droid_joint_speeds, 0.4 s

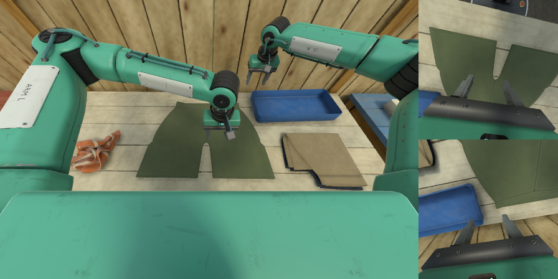R joints 97 37 -99 85 -91 80 -131, 700 -219 1024, 15 0 -99, 2 100 0, 65. L joints 96 14 -97 116 92 -83 102, 410 -38 1000, 0 0 -100, 0 100 0, 68. Torso joints 660. Base. Head 0 58. Camera 125 -1 1437, 53 0 -85, 0 -100 0

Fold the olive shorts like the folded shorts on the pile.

[-0.12, -0.22, -0.11, -0.30, -0.06, -0.21, -0.07, 0.48, -0.15, -0.44, -0.11, -0.17, -0.17, 0.08, 0.29, 0.46, -0.005, 0.000, 0.000, 0.000, 0.00, 0.00]
